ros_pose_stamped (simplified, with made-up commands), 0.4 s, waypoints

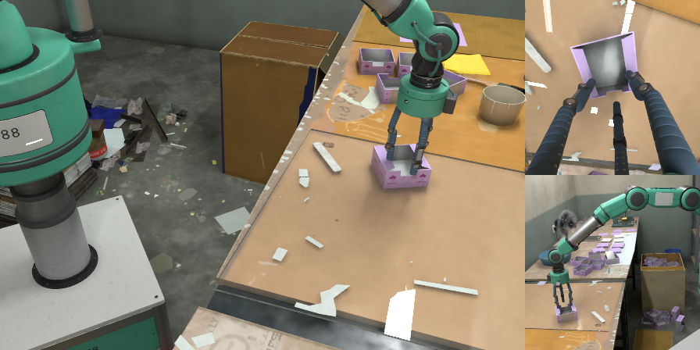R 534 811 813, 0 0 -100, -16 99 0, 68. Camera 1239 83 1483, -72 35 -60, 44 90 0
pose: {position: {x: 0.5345, y: 0.8106, z: 0.8132}, orientation: {x: 0.079, y: -0.997, z: 0.001, w: 0.001}}
gripper: {position: 0.0681}

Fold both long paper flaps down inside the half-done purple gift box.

pose: {position: {x: 0.5346, y: 0.8108, z: 0.8041}, orientation: {x: 0.075, y: -0.997, z: 0.000, w: 0.000}}
